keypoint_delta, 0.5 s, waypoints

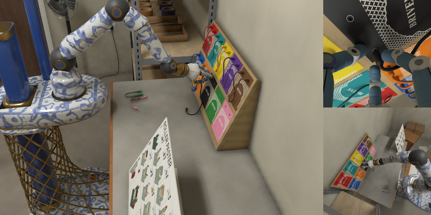R 219 789 1397, 77 46 44, -61 34 71, 25, tips 0 -25 148, 11 9 147, -20 8 148. Base. Camera 963, 0 57 82, 100 1 0

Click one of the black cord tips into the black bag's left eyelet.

R483510525517480451540486451t500507498i504500500m503501499 B500501500
